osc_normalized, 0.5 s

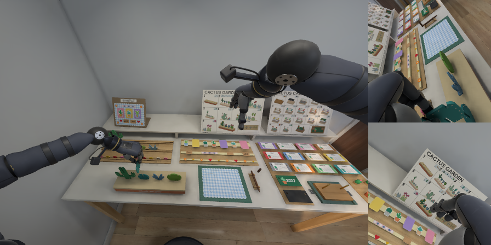R 487 -149 467, 0 0 -100, 100 0 0, 96, tips 15 -12 123, 21 106 124, 4 106 125, -13 107 122, -28 104 102. L 445 262 177, 1 -5 -100, -19 98 -5, 0, tips 16 -39 124, 16 -53 126, 7 -45 64, -10 -42 57, -22 -42 52. Base. Head 5 41. Camera 134 7 728, 75 6 -66, 8 -100 0

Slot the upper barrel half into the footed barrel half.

[0.000, 0.000, 0.000, 0.000, 0.000, 0.000, -1.00, 0.000, 0.000, 0.000, 0.000, 0.000, 0.000, 0.000, 0.000, 0.000, 0.000, 0.000, 0.000, 0.000, 0.000, 0.000, -0.084, -0.074, -0.071, 0.000, 0.010, -0.067, 1.00, 0.000, 0.000, 0.000, 0.000, 0.000, 0.000, 0.000, 0.000, 0.000, 0.000, 0.000, 0.000, 0.000, 0.000, 0.000, 0.000, 0.000, 0.000, 0.000, 0.000]
